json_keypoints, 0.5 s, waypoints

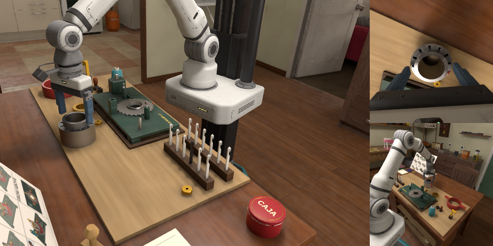R 641 1 98, 1 0 -100, 23 -97 0, 94. Camera 1035 734 527, -67 -55 -49, -65 75 5
{"arm": {"points": [640.2, 0.5, 218.2, 627.8, 56.4, 98.4, 654.0, -54.1, 98.0]}}

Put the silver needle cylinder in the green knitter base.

{"arm": {"points": [640.3, 0.5, 201.9, 633.0, 34.3, 82.0, 648.8, -32.0, 81.8]}}
